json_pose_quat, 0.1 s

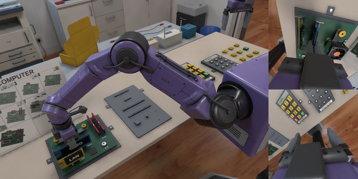R 420 -230 320, 0 0 -100, -39 -92 0, 94. L 372 650 64, 0 0 -100, 99 10 0, 8. Base. Camera -204 613 718, 72 -32 -62, -46 -88 -8
{"right": {"position": [0.420, -0.230, 0.320], "rotation": [0.001, 0.980, -0.198, 0.001], "gripper": 0.094}, "left": {"position": [0.372, 0.650, 0.064], "rotation": [0.000, 0.670, 0.742, 0.001], "gripper": 0.008}, "base": [0.000, 0.000, 0.000]}

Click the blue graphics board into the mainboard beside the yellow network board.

{"right": {"position": [0.421, -0.230, 0.319]}, "left": {"position": [0.372, 0.650, 0.062], "rotation": [0.002, 0.670, 0.742, -0.001], "gripper": 0.000}}
